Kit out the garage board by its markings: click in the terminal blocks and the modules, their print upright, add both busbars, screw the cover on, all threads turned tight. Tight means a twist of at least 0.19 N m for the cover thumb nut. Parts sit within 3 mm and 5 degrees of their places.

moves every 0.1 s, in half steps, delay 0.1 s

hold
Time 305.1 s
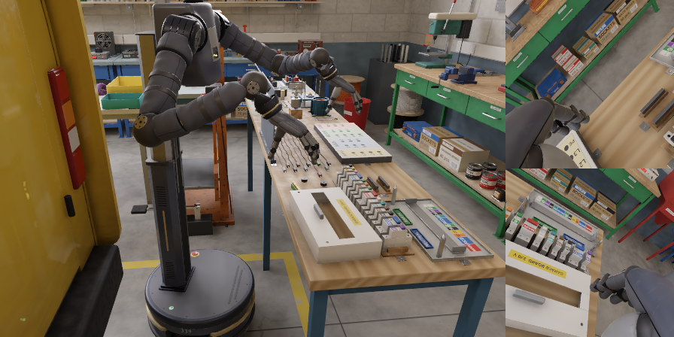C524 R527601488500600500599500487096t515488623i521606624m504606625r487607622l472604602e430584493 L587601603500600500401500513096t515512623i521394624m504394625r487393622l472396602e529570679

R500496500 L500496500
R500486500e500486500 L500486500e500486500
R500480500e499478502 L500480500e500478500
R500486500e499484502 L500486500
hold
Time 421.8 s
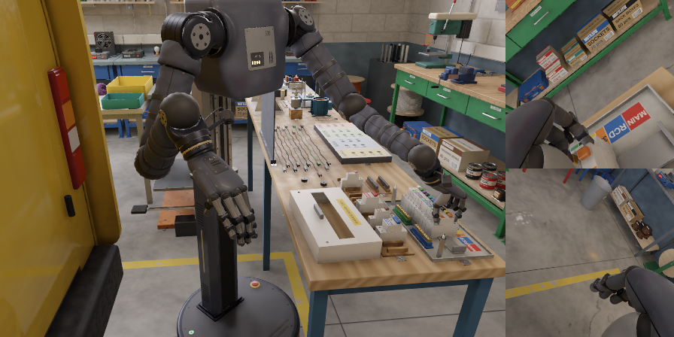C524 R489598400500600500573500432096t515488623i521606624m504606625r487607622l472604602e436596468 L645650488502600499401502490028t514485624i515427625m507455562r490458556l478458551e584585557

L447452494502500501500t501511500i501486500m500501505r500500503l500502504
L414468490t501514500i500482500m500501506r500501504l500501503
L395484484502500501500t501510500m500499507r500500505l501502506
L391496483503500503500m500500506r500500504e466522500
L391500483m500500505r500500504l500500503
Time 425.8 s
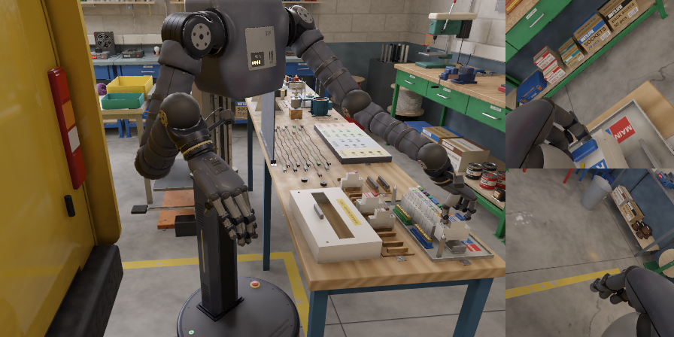C524 R489598400500600500573500432096t515488623i521606624m504606625r487607622l472604602e436596468 L646648480499600500400499490024t515481624i516428625m507455563r490458556l478458551e584580547

hold
L500500500
hold
L499502504
L496504507500498500500
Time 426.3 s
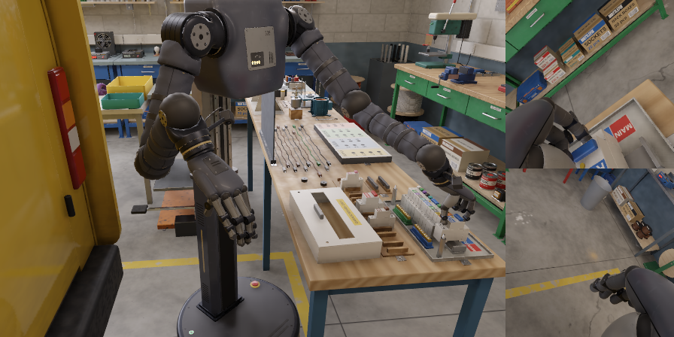C524 R489598400500600500573500432096t515488623i521606624m504606625r487607622l472604602e436596468 L646648480500600500400500490024t515481624i516428625m507455563r490458556l478458551e583580547

L497504510
L498504509
L499508504
L499510502
L500510500
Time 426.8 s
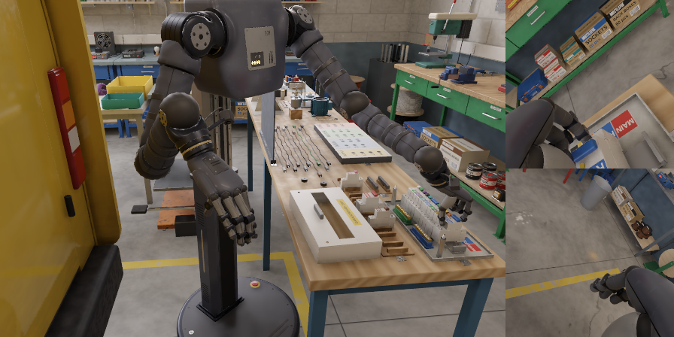C524 R489598400500600500573500432096t515488623i521606624m504606625r487607622l472604602e436596468 L645650482500600500401500489024t515481624i516428625m507455563r490458556l478458551e583582549

L499510502
L497510503
L497514503
L497518503
L496524505
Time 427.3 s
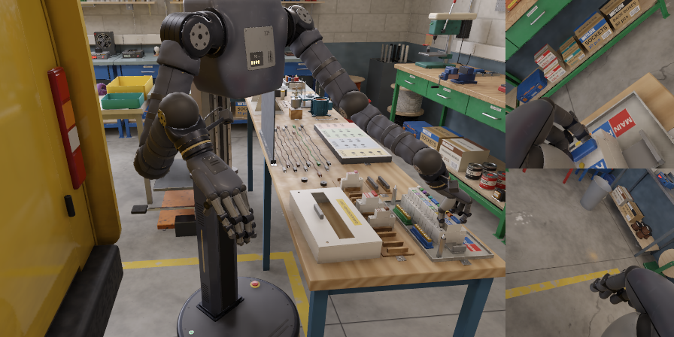C524 R488598400500600500573500432096t515488623i521606624m504606625r487607622l472604602e436596468 L645651482500600500401500489024t515480624i516428625m507455563r490458556l478458551e583581548

L495528506
L495530506
L495534506
L494536508
L492540509
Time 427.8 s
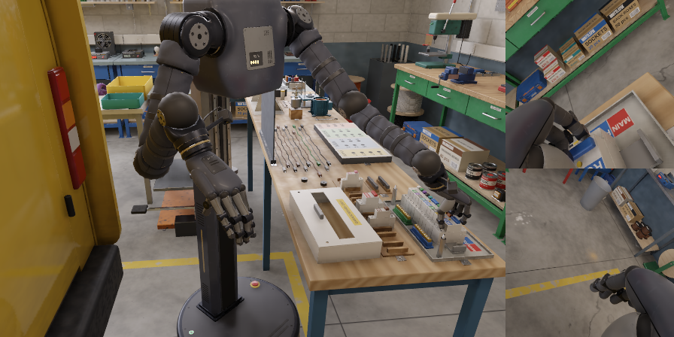C524 R488598400500600500573500432096t515488623i521606624m504606625r487607622l472604602e436596469 L645652481501600499401501490024t514480624i515427625m507455563r490458556l478458551e582581547

L492542509
L506504500502500501500
R508502497
L505508497
Lt502482497i501515497r500499500
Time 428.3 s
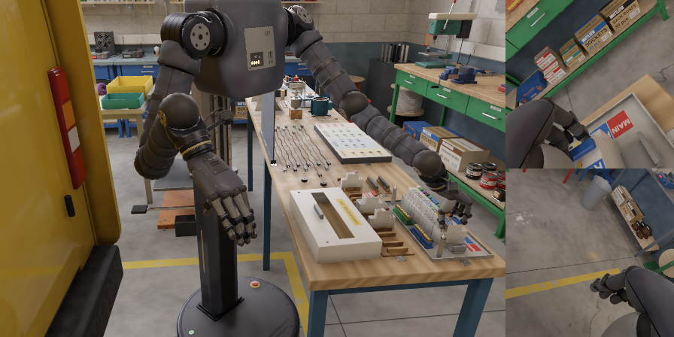C524 R489598400500600500573500432096t515488623i521606624m504606625r487607622l472604602e436597469 L645652481501600499401501490024t514481624i515428625m507455563r490458556l478458551e582581547

hold
hold
hold
L499512502
L497516503
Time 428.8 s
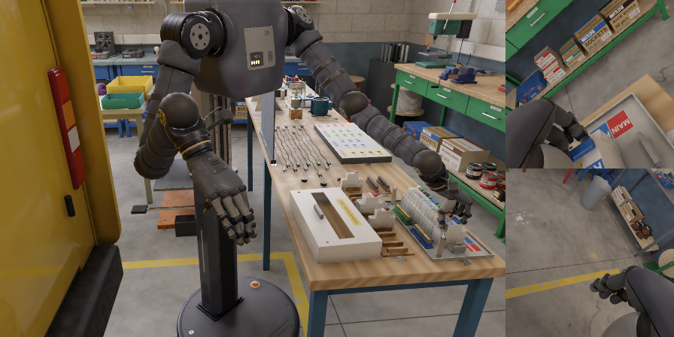C524 R488598400500600500573500432096t515488623i521606624m504606625r487607622l472604602e436596468 L645652481501600499401501490024t514481624i514428625m507455563r490457556l478458551e582581547

L498520506
L496524505
L496528505
L496534507
L495538509502498504500
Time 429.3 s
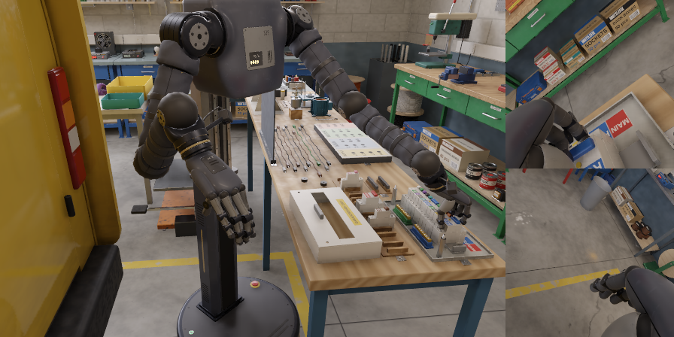C524 R488598400500600500573500432096t515488623i521606624m504606625r487607622l472604602e436596469 L645652481502600499401502490024t514480624i514428625m507455563r490457556l478458551e582581547

L494542510
L492546512
L492550512
L492552512
hold
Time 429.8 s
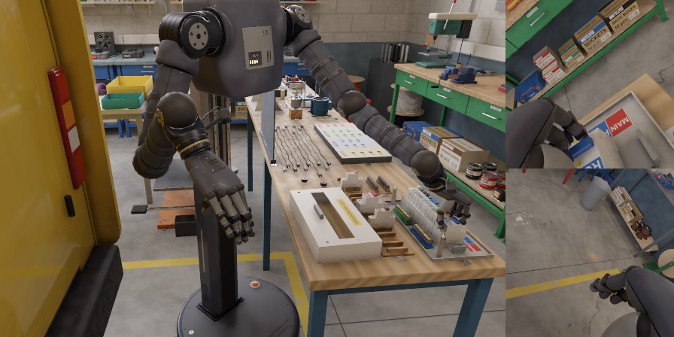C524 R487598401501600500573500432096t515488623i521606624m504606625r487607622l472604602e436596469 L644653481502600498401501490023t513479624i514426625m507455563r490457556l478458551e582581546

hold
L498526506t503487498i503515497
L500504500t501495499i501507499
L501496498t499501500i499500500
L498488499t499502500i499498500
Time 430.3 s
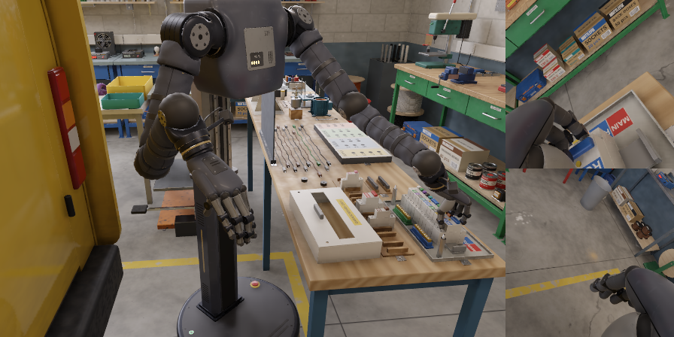C524 R489598400500600500573500432096t515488623i521606624m504606625r487607622l472604602e436597469 L645652481500600499401500489024t513480624i514426625m507455563r490457556l478458551e582582547

L495468503t500502500i500496500
L487450510t500503500i500496500
L464454533t501510500i501490500m500501504r500501502l500502503
L443466554t502516500i501485500m500501506r500502506l500501503e494538584
L429482568i501488500m500500506r500501505l501502506e487538592
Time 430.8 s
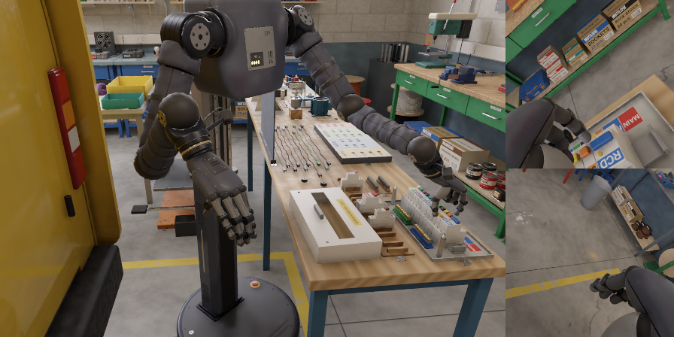C524 R488598400500600500573500432096t515488623i521606624m504606625r487607622l472604602e436596468 L639643485501600499401501489036t513487624i514417625m507456565r490458557l478459552e582585555

L423494571t501509500m500500506r500501503l501500504
L420500571m500500506r500500502l500500503
L419500570r500500502l500500502
L422502570r500500502
L423502571r500500502e473512577
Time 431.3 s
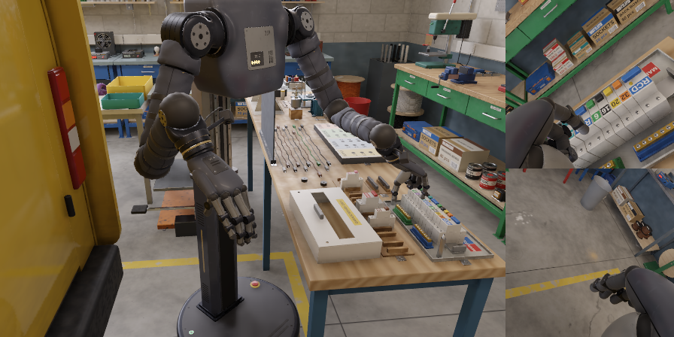C524 R488598400500600500573500432096t515488623i521606624m504606625r487607622l472604602e436596469 L618641504501600499401501489052t515499624i515408625m507456574r490459563l478460558e576595579

L423502571502502501500r500500502l500500501
L427500567
L442500553r500501501
L459502536r500501501l501501501
L480502517
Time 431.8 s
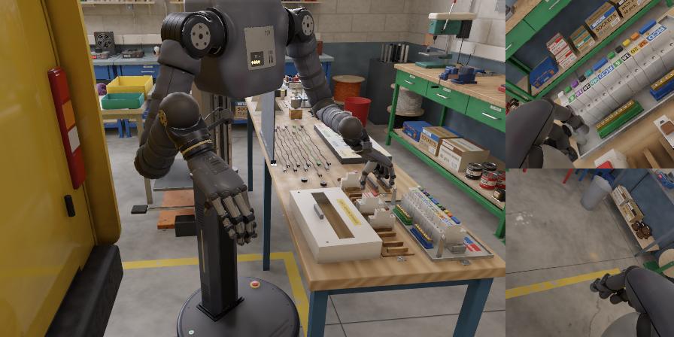C524 R488598400500600500573500432096t515488623i521606624m504606625r487607622l472604602e436596469 L600640521501600499401500490052t515499624i515408625m507456574r490460565l478460559e568597599

L495502503
hold
L500500500
L500502500t500494500i500505500
L499518502t500486500i500513500
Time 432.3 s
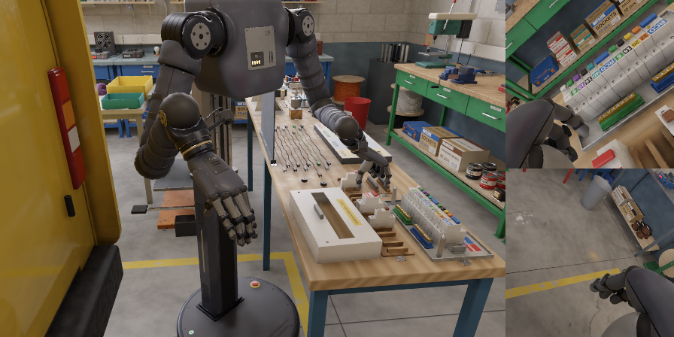C524 R489598400500600500573500432096t515488623i521606624m504606625r487607622l472604602e436596469 L598641522500600500401500490052t515499624i515408625m507456574r490460566l479461560e566597601

L500534500t500486500i500513500
L500542500t500487500i500513500e497502500
L500542500t500490500i500507500e498502499
L502532501t501498500i501504500
L499520502t500504500i500503500
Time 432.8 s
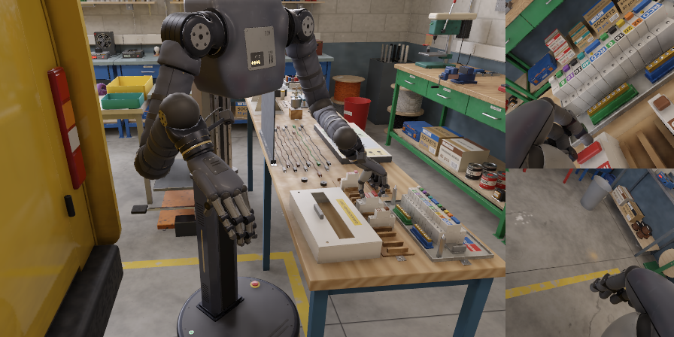C524 R488598400500600500573500432096t515488623i521606624m504606625r487607622l472604602e436596469 L598650523500600500401500490026t515481624i515425625m507456574r490460566l479461560e565598601

L499510502t500499500i500504500
Lt501491499i501510498m500500498r500499498l500500498
Lt501483498i502516497m500500497r500500497
Lt501484497m500500497l501500497
L500496500t501483497i502517497m500500497r500500497
